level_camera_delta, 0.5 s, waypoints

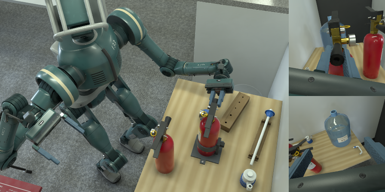R -312 834 451, 76 44 -47, -54 2 -84, 110. L 197 1043 728, -33 0 -94, -88 35 31, 24. Base. Camera 1321, -7 80 60, 100 9 0

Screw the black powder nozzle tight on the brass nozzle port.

R500500500 L500500500460499380476
